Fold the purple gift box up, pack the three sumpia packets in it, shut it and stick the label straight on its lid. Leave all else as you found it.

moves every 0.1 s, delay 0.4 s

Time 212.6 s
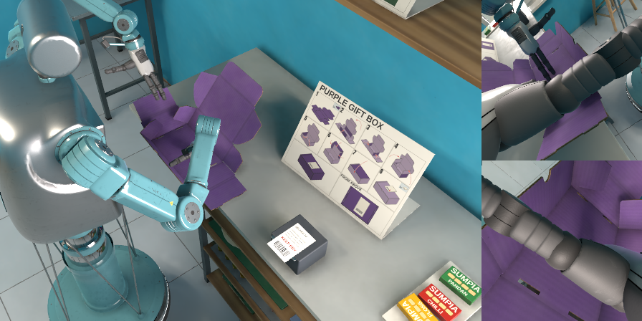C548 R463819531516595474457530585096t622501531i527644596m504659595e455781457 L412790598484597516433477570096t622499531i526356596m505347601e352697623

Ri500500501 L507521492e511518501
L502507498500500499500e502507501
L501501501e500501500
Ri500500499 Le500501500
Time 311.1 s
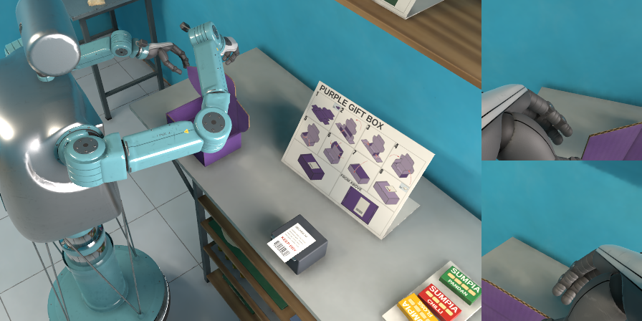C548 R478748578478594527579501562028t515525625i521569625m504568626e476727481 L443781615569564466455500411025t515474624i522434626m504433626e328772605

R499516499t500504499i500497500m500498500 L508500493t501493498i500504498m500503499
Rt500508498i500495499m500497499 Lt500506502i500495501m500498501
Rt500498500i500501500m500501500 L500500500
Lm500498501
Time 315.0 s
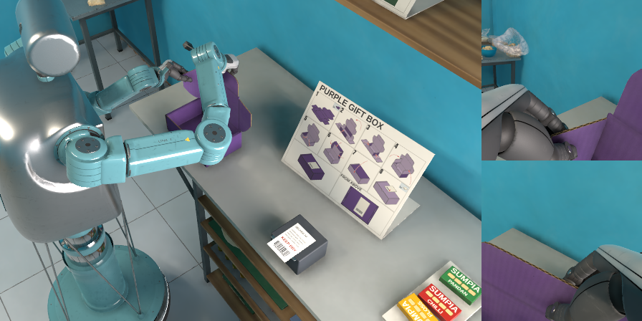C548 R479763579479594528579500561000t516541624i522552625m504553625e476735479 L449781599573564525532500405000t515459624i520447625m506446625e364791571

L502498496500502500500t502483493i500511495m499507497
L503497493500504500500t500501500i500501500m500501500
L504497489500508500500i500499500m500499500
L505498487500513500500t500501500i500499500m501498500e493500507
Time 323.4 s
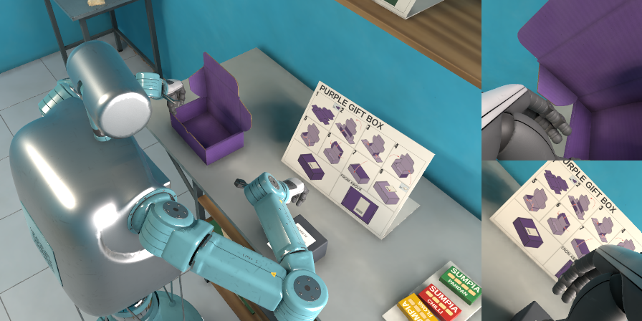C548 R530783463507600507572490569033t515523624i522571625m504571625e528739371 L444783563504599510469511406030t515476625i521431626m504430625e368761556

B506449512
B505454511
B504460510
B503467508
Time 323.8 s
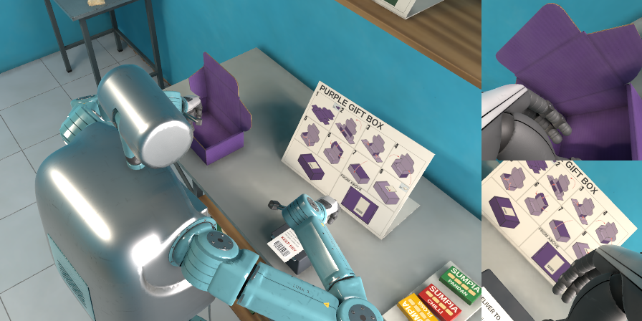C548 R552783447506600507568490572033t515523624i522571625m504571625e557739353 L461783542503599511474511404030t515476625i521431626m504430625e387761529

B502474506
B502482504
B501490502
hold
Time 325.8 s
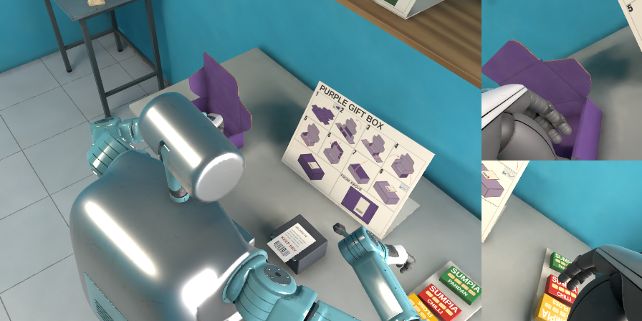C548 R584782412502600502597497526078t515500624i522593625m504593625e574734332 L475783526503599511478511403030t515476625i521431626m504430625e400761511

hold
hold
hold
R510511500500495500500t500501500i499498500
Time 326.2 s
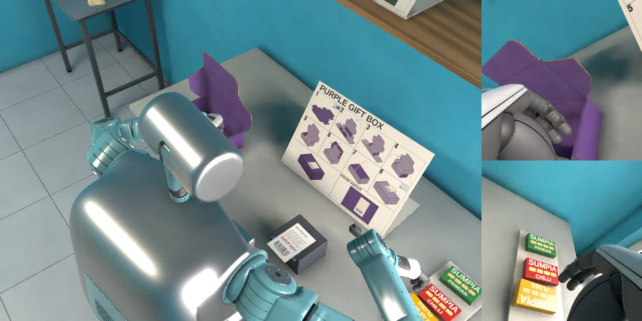C548 R589782403500600500600500504078t515500624i522593625m504593625e573732329 L475783526503599511478511403030t515476625i521431626m504430625e400761511

R519522500500489500500t500506500i499495500m500498500
R523527499500487500500t500503500i500497500
R523526499501487500500t500503500i500497500
R523526500501487500500i500500501m500497500
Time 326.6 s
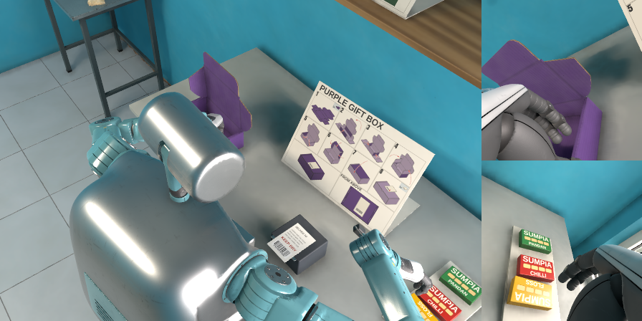C548 R590782403500600500600500504078t515500624i522593625m504593625e573732329 L475783526503599511478511403030t515476625i521431626m504430625e400761511

R523526500500487499500
R523527500500487499500
R521525500501488500500
R513515500501492500500i500500499
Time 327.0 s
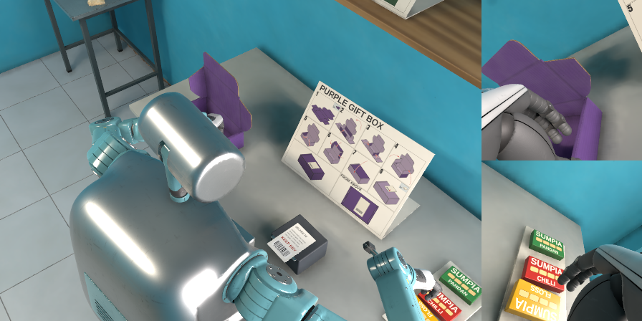C548 R599794403499600500597501522072t515504624i521589625m504592625e571731325 L475783526503599511478511403030t515476625i521431626m504430625e400761511

R504505499
hold
hold
R500507500500496500500t500503500i500497500m500497500
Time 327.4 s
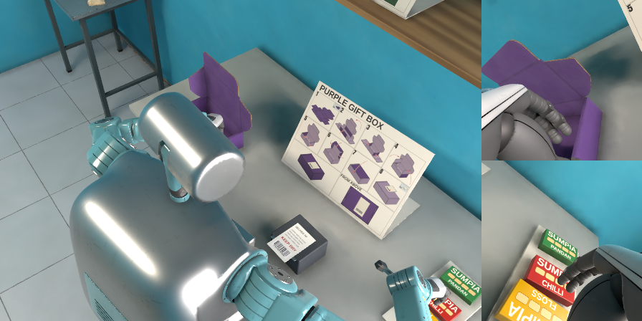C548 R609804403500600500592500540070t515504624i521590626m504589625e570733325 L475783526503599511478511403030t515476625i521431626m504430625e400761511

R500514500500492500500t500504500i500496500m500499500
R500515500500492500500t500502500i500497500m500498500
R500514500500495500500t500504500i500497500m500498500
R499513500t499500500i500500501m500499500
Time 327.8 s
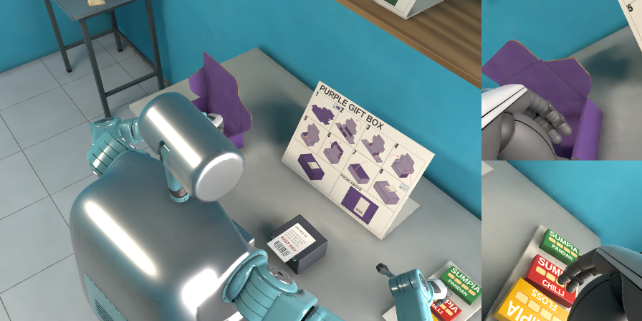C548 R609805403500600500591500541070t515504624i521589625m504589625e570733325 L475783526503599511478511403030t515476625i521431626m504430625e400761511

R499511500500499500500i500501500
R500507500t500499500i500501500
hold
R498501498
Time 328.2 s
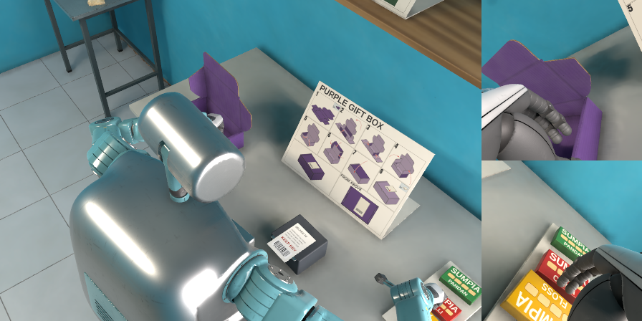C548 R609811403500600500587500550063t515508624i521585625m504587625e570734325 L475783526503599511478511403030t515476625i521431626m504430625e400761511

R495500497
R494500496
R493500497
R493500497
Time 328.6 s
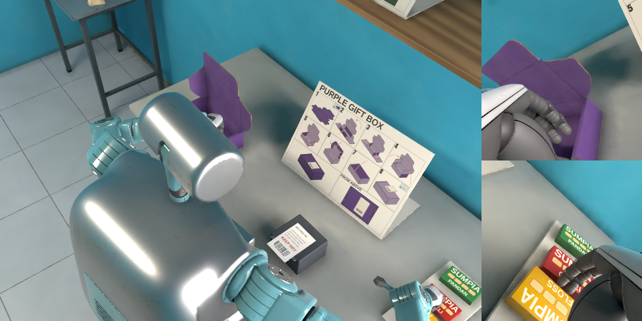C548 R609814403500600500586500551064t515508624i521586625m504587625e570736326 L475783526503599511478511403030t515476625i521431626m504430625e400761511

R494500496
hold
hold
hold
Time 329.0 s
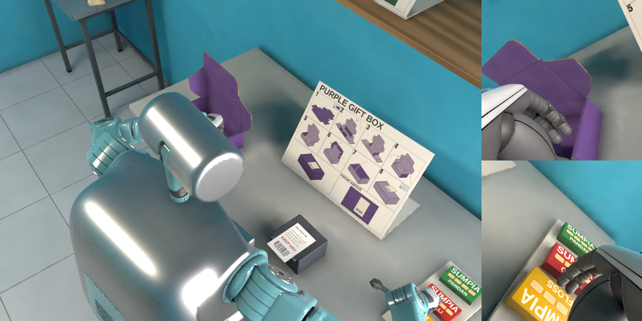C548 R606814401500600500586500550064t515508624i521586625m504587625e569734324 L475783526503599511478511403030t515476625i521431626m504430625e400761511

R502500502
R504501502500499500500
R504504502
R502507501
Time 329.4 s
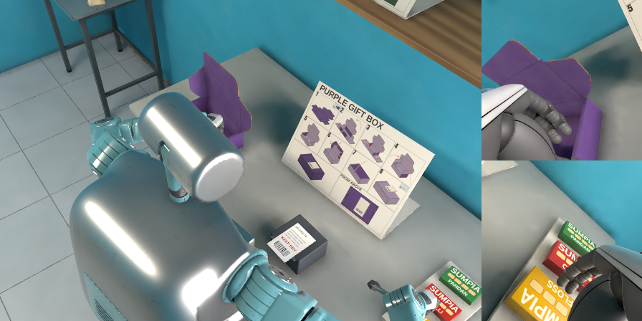C548 R605814400500600500586500550064t515508624i521586625m504587625e569734323 L475783526503599511478511403030t515476625i521431626m504430625e400761511

R500508500
R500507500
R500504500
hold
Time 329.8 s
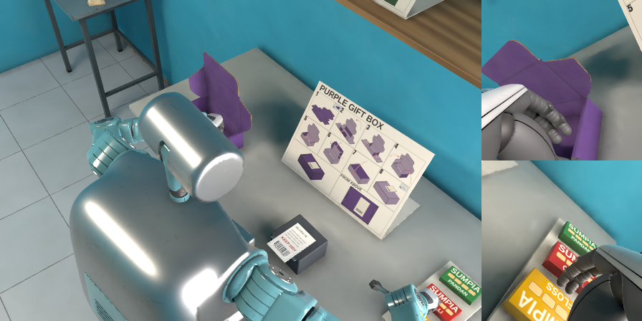C548 R606815401500600500586500551064t515508624i521586625m504587625e569735324 L475783526503599511478511403030t515476625i521431626m504430625e400761511

hold
Rt500503500i500497500m500497500
Rt500509500i500491500m500492500
Rt500501500i500496500m500495500
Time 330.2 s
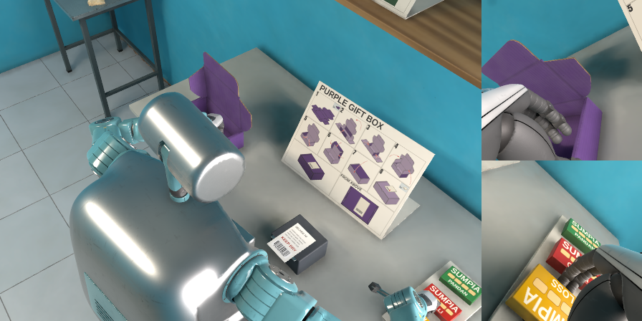C548 R606817401500600500586500551064t515508624i521586625m504587625e570736325 L475783526503599511478511403030t515476625i521431626m504430625e400761511

Rt500505500i500497500m500499500
Rt500509500i500495500m500499500
Rt501515498i500492499m500496499
Ri500492499
Rt501513498i500490499m500494499
hold
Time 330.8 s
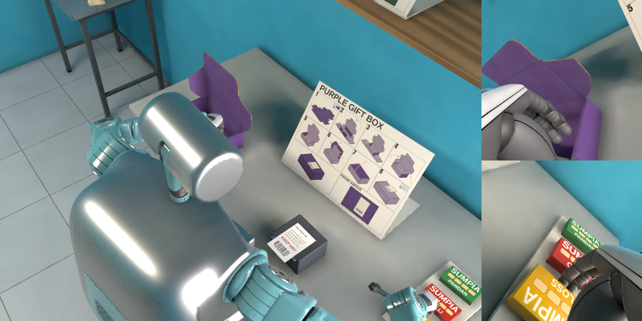C548 R606817401500600500586500551054t515513624i521581625m504582625e569736325 L475783526503599511478511403030t515476625i521431626m504430625e400761511

hold
R500498500
R500490500
R501480500
R506477499
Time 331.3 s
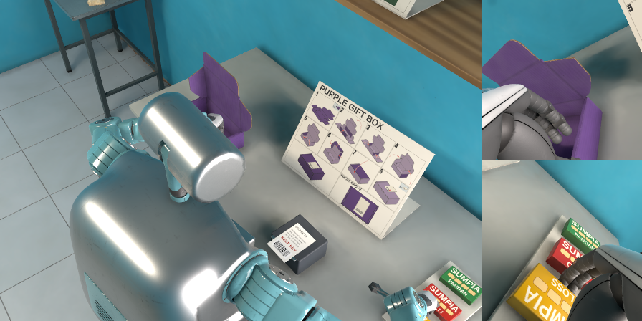C548 R606817401500600500586500551049t515515624i521580625m504580625e569736325 L475783526503599511478511403030t515476625i521431626m504430625e400761511

R513480497500499500500
R522485496500498500500
R527489495500497500500
R518494497
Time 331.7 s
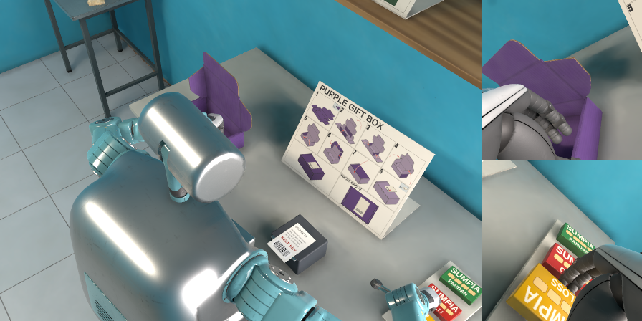C548 R607812401500600500586500551049t515515624i521580625m504580625e569734324 L475783526503599511478511403030t515476625i521431626m504430625e400761511

R507498499
hold
R500500500
hold
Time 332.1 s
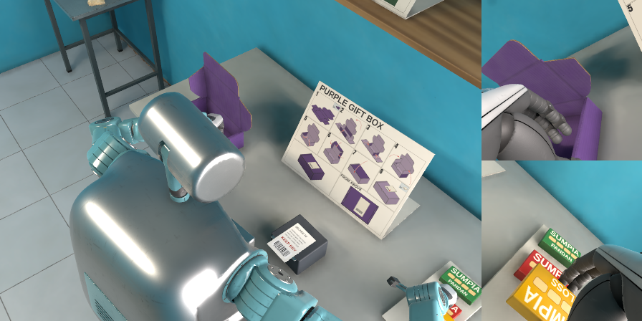C548 R616806399500600500584500554049t515515624i521580625m504580625e569731323 L475783526503599511478511403030t515476625i521431626m504430625e400761511

hold
hold
R500501499
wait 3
R509503512500498500500e507506512
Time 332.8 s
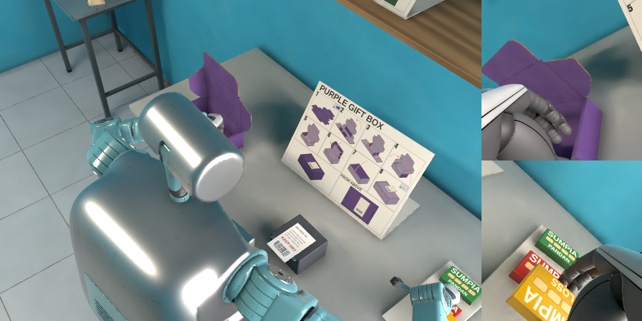C548 R616806399500600500584500554049t515515624i521580625m504580625e569731323 L475783526503599511478511403030t515476625i521431626m504430625e400761511

R518506524500496500500e512513522
R521508528500495500500e512515525
R518509523500495500500
R511510514
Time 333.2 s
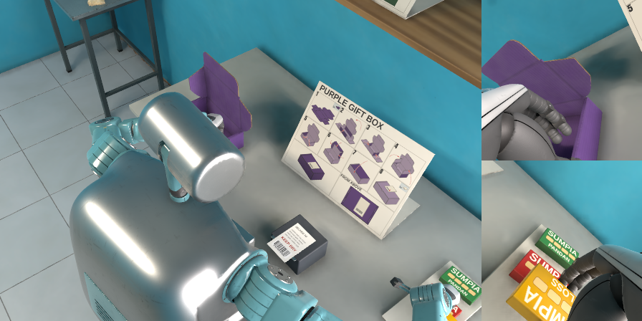C548 R617806399500600500584500554049t515515624i521580625m504580625e569731323 L475783526503599511478511403030t515476625i521431626m504430625e400761511

R505512507500499499500
R502509503
hold
hold
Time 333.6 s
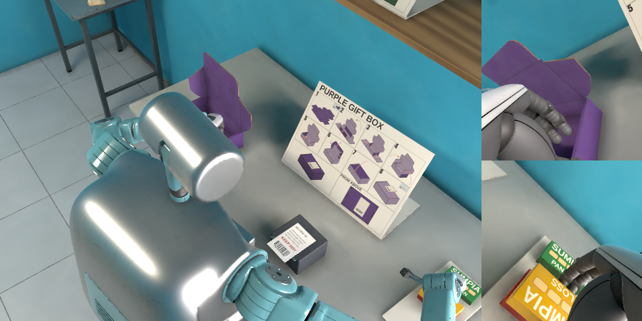C548 R625810410499600500580501560049t515515624i521580625m504580625e574738334 L475783526503599511478511403030t515476625i521431626m504430625e400761511

Rt501510499i499493499m500497500
Rt500503500i500498500m500499500
Rt500499500i500501500m500501500
Rt500499500i500501500m500501500
Rt500499500i500502500m500502500
Rt500498500i500502500m500502500
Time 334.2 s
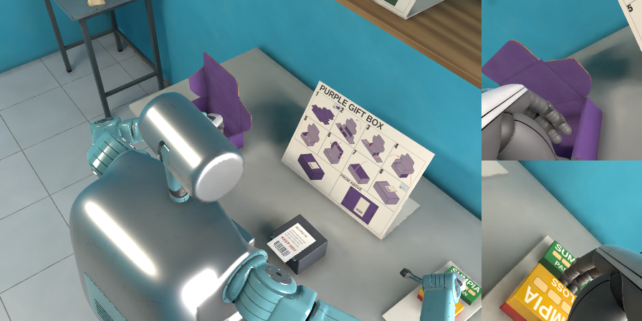C548 R625812411500600500580500560052t515513624i521581625m504581625e575739336 L475783526503599511478511403030t515476625i521431626m504430625e400761511

Rt500494500i500506500m500506500
Rt500493500
Rt500495500
Rm500501500
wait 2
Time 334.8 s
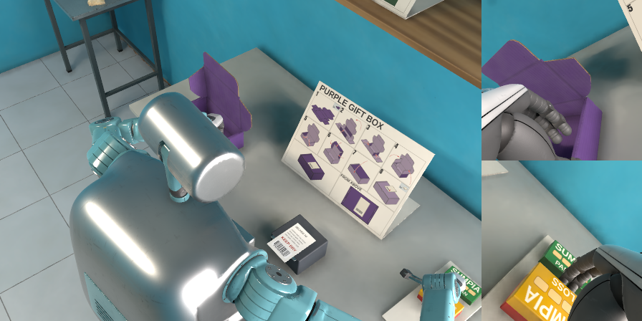C548 R625813411500600500580500560061t515510624i521585625m504585625e575739335 L475783526503599511478511403030t515476625i521431626m504430625e400761511

R500501500
R500505500
R500509500
R500511500
R500510500
R500506500
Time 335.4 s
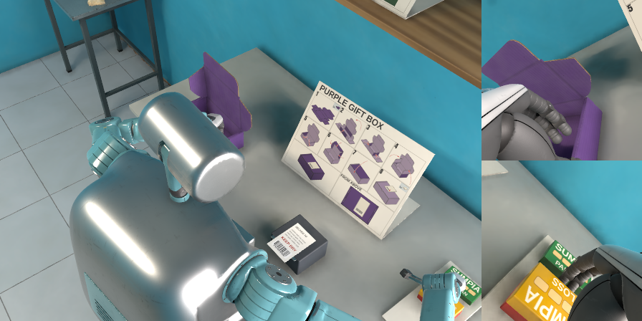C548 R625813411500600500580500560066t515506624i521587625m504587625e575739336 L475783526503599511478511403030t515476625i521431626m504430625e400761511

hold
hold
hold
Rt500506500i500494500m500494500
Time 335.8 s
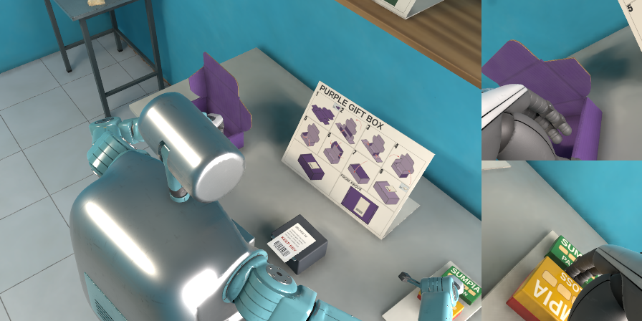C548 R625817411500600500580500560066t515506624i521587625m504587625e574741337 L475783526503599511478511403030t515476625i521431626m504430625e400761511

Rt500512500i500489500m500489500
Rt500512500i500488500m500488500
Rt500503500i500498500m500499500
Rt501507499i500498499m500501499
Rt501512498i500495499m500500499
Rm500498499
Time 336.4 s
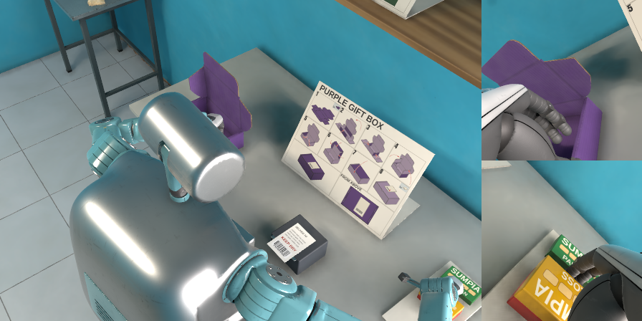C548 R625817411500600500580500560055t515511624i521582625m504582625e574741337 L475783526503599511478511403030t515476625i521431626m504430625e400761511

Rt500512498i500490499m500494499
R500500500t500512499m500493499
Ri499489499
R500495500i499490499
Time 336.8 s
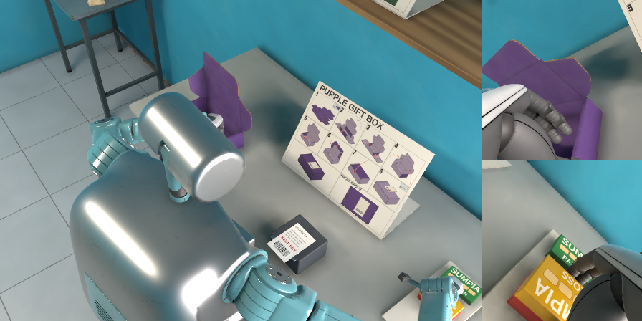C548 R625817411500600500580500560051t515515624i521580625m504581625e574741337 L475783526503599511478511403030t515476625i521431626m504430625e400761511

R500485500
R504478501
R509479503500499500500
R515485506
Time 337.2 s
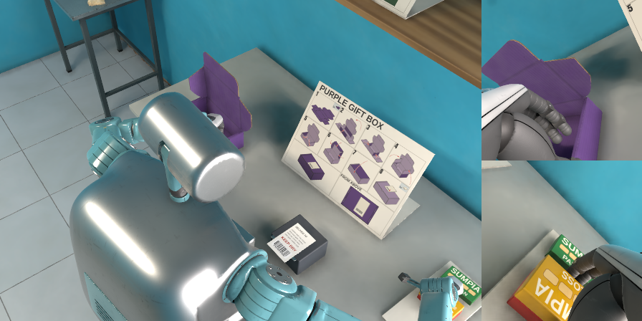C548 R625817411500600500580500560050t515514624i521579625m504579625e574741337 L475783526503599511478511403030t515476625i521431626m504430625e400761511

R523491510500498500500
R528494511500498500500
R531495512500498500500
R532496512500498500500
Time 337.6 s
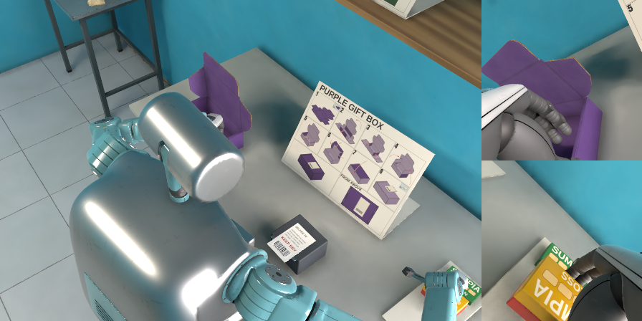C548 R627810412500600500580500560050t515514624i521578625m504579625e575739336 L475783526503599511478511403030t515476625i521431626m504430625e400761511

R532497513500497500500
R525498510
R512498505
R503499500
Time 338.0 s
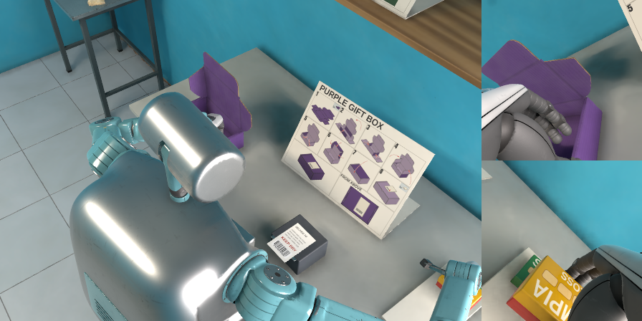C548 R638807416500600500578500563050t515514624i521578625m504579625e578741345 L475783526503599511478511403030t515476625i521431626m504430625e400761511

R500500499500500499500
R500500499
R496503504
R489509511
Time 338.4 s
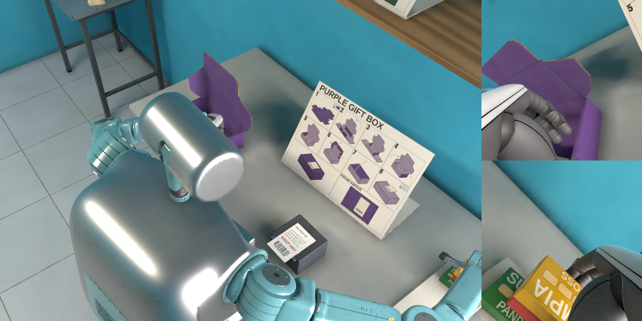C548 R648806421499600500576501565050t515514624i521578625m504579625e580742356 L475783526503599511478511403030t515476625i521431626m504430625e400761511

R487514513e499503503
R491516508
R496512504
R499506501
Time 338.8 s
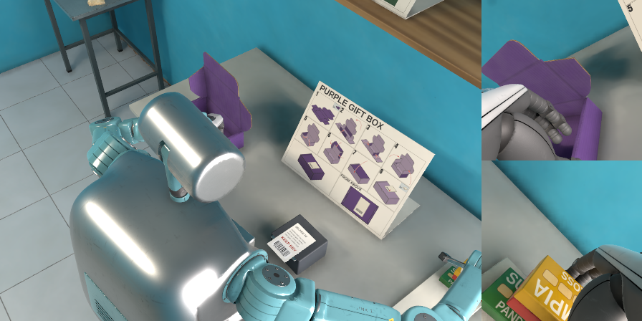C548 R647807421500600500576500565050t515514624i521578625m504579625e579742355 L475783526503599511478511403030t515476625i521431626m504430625e400761511

hold
hold
R500501500t500507500i500496500m500498500
Rt500499500i500499500m500499500
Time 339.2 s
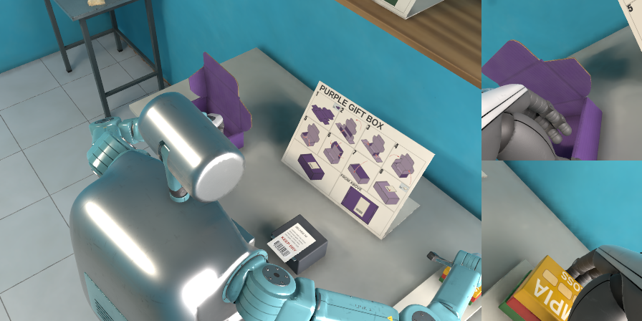C548 R644813425500600500576500565050t515514624i521578625m504579625e579744357 L475783526503599511478511403030t515476625i521431626m504430625e400761511

Ri500501500m500501500
Rt500499500i500502500m500502500
Rt500499500i500502500m500503500
Rt500498500i500503500m500503500
Rt500494500i500507500m500506500
Ri500506500
Rt501497500m500504500
hold
